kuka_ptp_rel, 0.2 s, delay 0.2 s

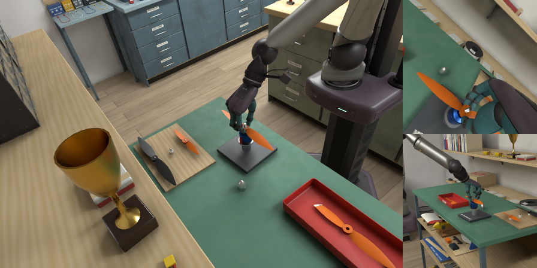R joints -47 21 -65 119 68 30 -71, 500 -23 118, 0 0 -100, 99 10 0, 16, tips 14 31 124, 24 62 125, 7 60 125, -10 43 56, -22 42 51. Torso joints 650. Camera 904 517 711, -31 -68 -67, -83 53 -15

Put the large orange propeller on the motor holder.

GRIP(36.6)
SET_thumb({thumb_x 0.9, thumb_y -7.7, thumb_z 0.0})
SET_index({index_x 0.0, index_y 7.6, index_z -0.1})
SET_middle({middle_x 0.0, middle_y 9.9, middle_z 0.0})
SET_ring({ring_x 0.2, ring_y -0.9, ring_z 2.1})
